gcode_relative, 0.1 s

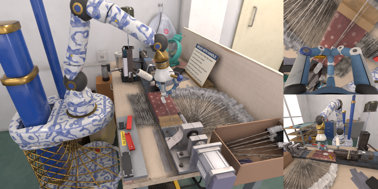R 487 -137 858, 20 0 -98, -98 0 -20, 0, tips 0 -8 132, 7 4 133, -7 4 133. Camera 239 -818 1294, 15 84 -52, 98 -19 -1

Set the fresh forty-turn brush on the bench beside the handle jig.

G91 G1 X0.0 Y0.0 Z1.0
